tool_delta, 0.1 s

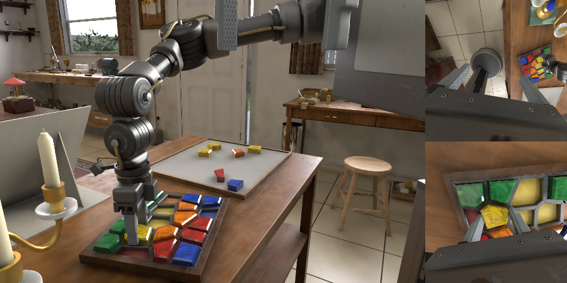R -162 368 557, 0 100 0, 8 0 100, 56. L 54 -12 285, 0 100 0, -64 0 77, 110. Base. Camera 406, 0 29 96, 100 0 0

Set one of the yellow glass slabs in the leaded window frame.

R500500500500500500490 L500500500 B500500500
